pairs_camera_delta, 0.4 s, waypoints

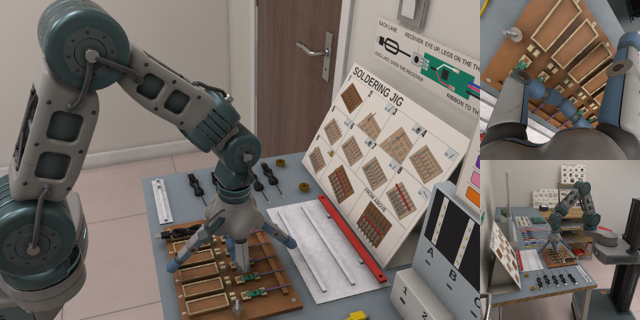R -13 197 859, -2 85 53, -27 -51 81, 0, tips 0 -9 127, 121 0 141, 0 9 128, -122 0 140. Base. Camera 1459, -2 -85 -53

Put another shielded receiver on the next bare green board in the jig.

position x=+0 y=+18 z=+13 rotation rx=+0.0 ry=+0.3 rz=-0.5 thumb thumb_x=+0 thumb_y=+4 thumb_z=-4 index index_x=-1 index_y=+0 index_z=+1 middle middle_x=+0 middle_y=-8 middle_z=-8 ring ring_x=+0 ring_y=+0 ring_z=+0 | base forward=+0 left=+0 turn_left=+0.0
